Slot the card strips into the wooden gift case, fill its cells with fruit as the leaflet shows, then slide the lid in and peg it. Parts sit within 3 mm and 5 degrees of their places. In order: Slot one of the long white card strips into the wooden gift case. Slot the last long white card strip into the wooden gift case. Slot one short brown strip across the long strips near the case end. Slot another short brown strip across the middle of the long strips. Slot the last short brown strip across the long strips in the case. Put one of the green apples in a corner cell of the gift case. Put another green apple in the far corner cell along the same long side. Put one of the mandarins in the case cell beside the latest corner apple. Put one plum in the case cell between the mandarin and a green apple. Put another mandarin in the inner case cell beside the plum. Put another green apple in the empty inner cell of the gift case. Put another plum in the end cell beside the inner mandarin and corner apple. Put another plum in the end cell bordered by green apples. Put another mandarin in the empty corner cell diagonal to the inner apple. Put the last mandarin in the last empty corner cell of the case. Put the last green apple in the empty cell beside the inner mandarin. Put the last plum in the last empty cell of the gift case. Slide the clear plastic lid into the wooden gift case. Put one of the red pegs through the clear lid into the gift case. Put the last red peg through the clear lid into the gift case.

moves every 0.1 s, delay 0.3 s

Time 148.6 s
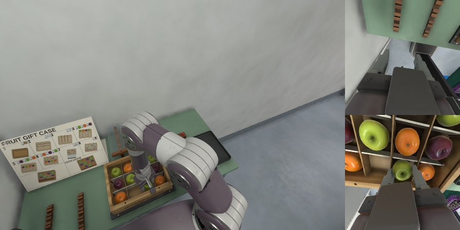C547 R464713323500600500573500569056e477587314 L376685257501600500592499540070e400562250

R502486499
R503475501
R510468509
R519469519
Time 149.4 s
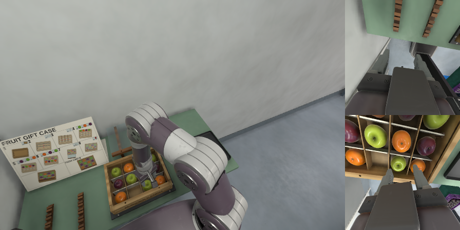C547 R468701328500600500572500569056e484576314 L376685257501600500592499540070e400562250

R538502540
R538502539
R538502539
R539503540
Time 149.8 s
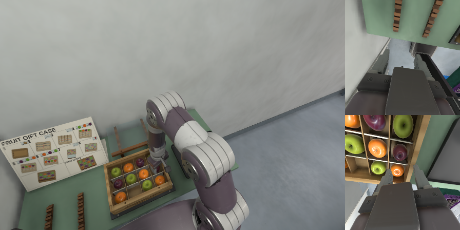C547 R482700343499600500572501569059e495576325 L375685257501600500592499540070e400562249

R538503541
R538503541501500499503
R537502540
R537502540
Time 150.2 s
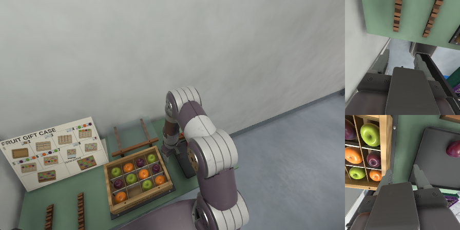C547 R497701359499600499572501569059e507579334 L375685257501600500592499540070e400562249

R537502540
R536503538
R530502531
R522501523
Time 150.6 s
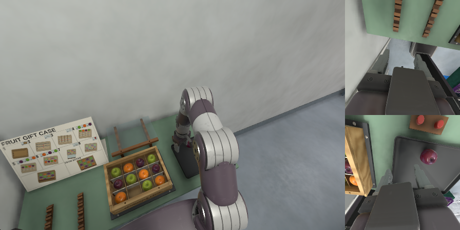C547 R512703376500600500572501569062e519584341 L375685256501600500592499540070e400562249

R513500513
hold
hold
hold
